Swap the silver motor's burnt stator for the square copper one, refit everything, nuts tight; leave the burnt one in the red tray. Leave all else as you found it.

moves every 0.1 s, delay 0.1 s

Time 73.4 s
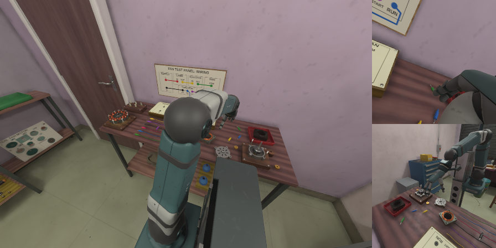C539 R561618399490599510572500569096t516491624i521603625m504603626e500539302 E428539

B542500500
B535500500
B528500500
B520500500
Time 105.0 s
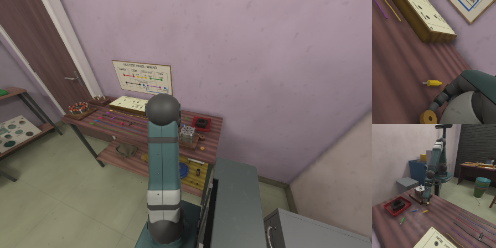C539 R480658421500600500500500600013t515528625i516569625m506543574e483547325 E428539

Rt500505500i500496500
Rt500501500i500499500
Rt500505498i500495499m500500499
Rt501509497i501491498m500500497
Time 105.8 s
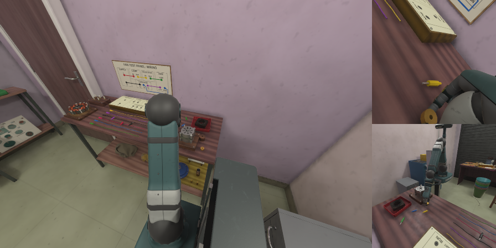C539 R480656421500600500500500600009t515531624i515566625m506544570e483547324 E428539

R500465500m500500497
R501455500
R504450499499501500500m500500497
R508450498499502500500
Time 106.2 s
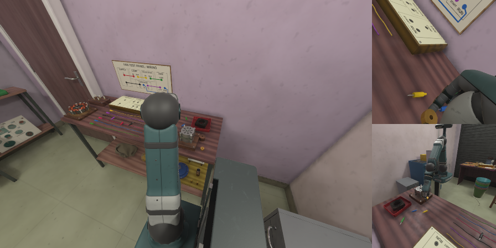C539 R480637421500600500500500600009t515531624i515566625m506544567e484542315 E428539

R518457495500504500500m500500497
R528467492500506500500
R533483491500507500500
R533499492499507500500t502510498m500501498
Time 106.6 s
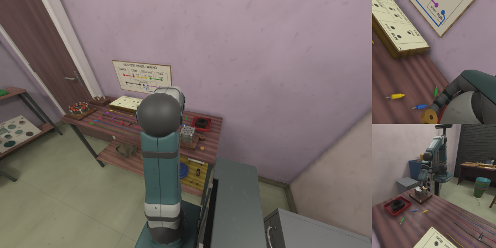C539 R491623418500600500508500600009t515531624i515566625m507544564e485538306 E428539

R524510495499505500500
R513515497
R506510498
hold
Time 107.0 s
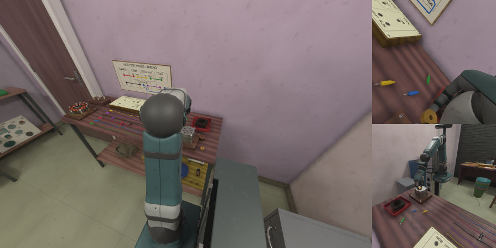C539 R497628416500600499513501599009t515531625i515566625m507545563e487539307 E428539

R501500500
hold
R500500500500500500500
hold
R500500499
R500502497501500500500
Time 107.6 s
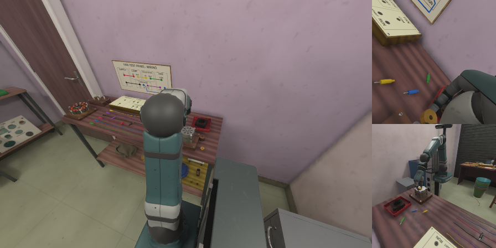C539 R498628416500600499513501599009t515531625i515566625m507545563e487539307 E428539

R501503496
R501502497
R500501499
R500502500t500511497
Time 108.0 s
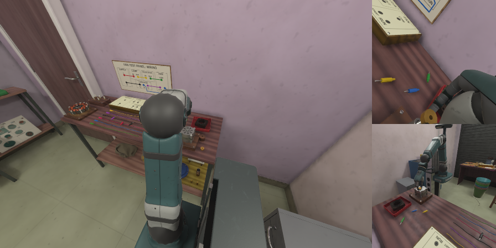C539 R498629414500600500513500599009t515531625i515566625m507545563e487538306 E428539

R500504500
R500505500
R500505500
R500505500
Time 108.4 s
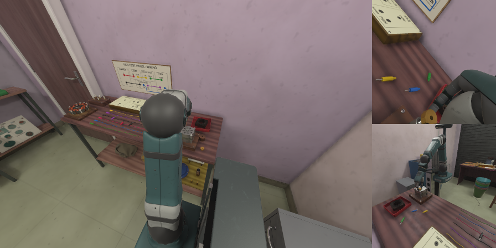C539 R498631414500600500513500599009t515531625i515566625m507545563e487539307 E428539

R500505500
hold
hold
Rt500509497i501491498
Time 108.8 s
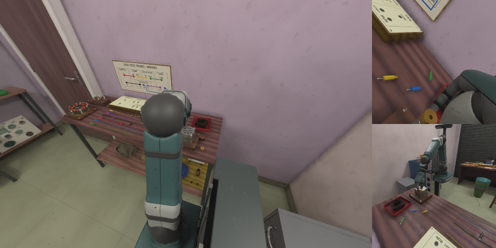C539 R498632414500600500513500599011t515530625i515566625m507545563e487539307 E428539

Rt500504499i500496499
Rt500499500i500501500
Rt500498500i500503500
Rt500496500i500505500
Rt500496500
Rt500495500i500501500m500500501
R500500500m500499506
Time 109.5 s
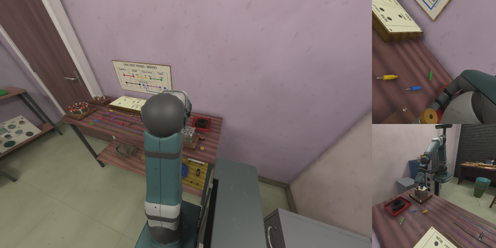C539 R498632414500600500513500599017t515526625i515571625m507545563e487539308 E428539

hold
R494499502500499500500m500500506
R485498503500497500500m500500506
R488498497m500500502
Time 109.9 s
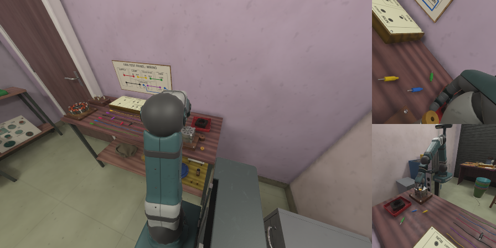C539 R494632415500600500511500599018t515524625i515570625m507544571e487539308 E428539

R499499487500500500500m500500502
R510499486500503500500m500500502
R516500492500504500500
R519501501500504500500m500500502
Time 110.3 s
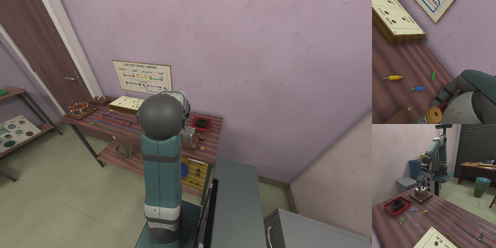C539 R497632411500600501514499599022t515524625i515578626m507543573e487538304 E428539

R517501510500503500500i500490499
R508500517i500492500
R500500520500499500500i500498500
R490500515500497500500i500501500
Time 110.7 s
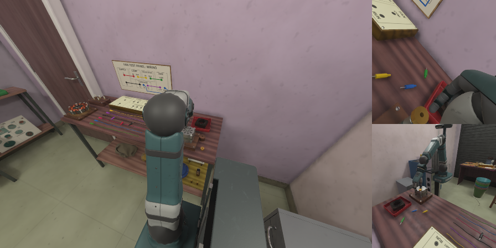C539 R500632418500600500515500599021t513519625i515568625m507543574e488540310 E428539

R483500508500496500500i500502500
R482500499500497500500t505506499
R484500490501498500500t508511499
R492500483t506512499
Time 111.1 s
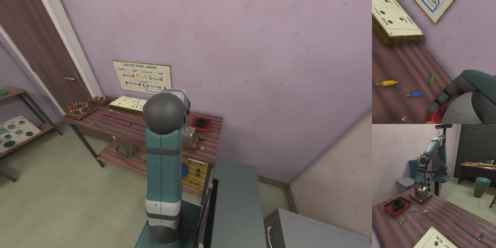C539 R494632417500600501511499599021t514521624i515570625m507544574e487540309 E428539

R501500479500501500500t502504500
R510501484500502500500t499500500
R517501493499504500500t498498500
R519501501499504500500t499498500
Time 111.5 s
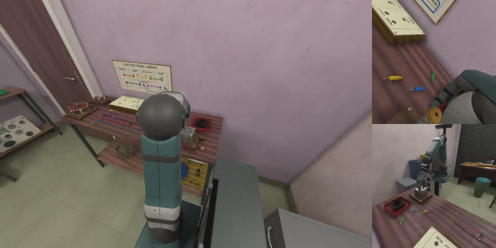C539 R498632411500600501514499599021t516525624i515578626m507544574e487538304 E428539

R517501510499503500500i500490499
R508500517
R499500520500499500500i500498499
R490500515500497500500i500501500
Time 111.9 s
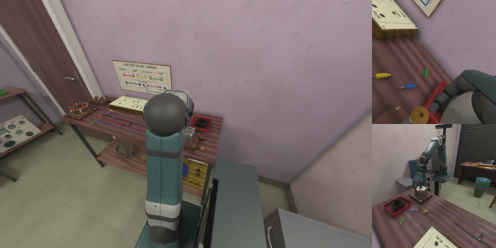C539 R501632417500600500515500599020t515522624i515568625m507544574e488540310 E428539

R484500508501496500500
R482500499501497500500t505506500
R484500490501498500500t507512500
R492501483t505512499
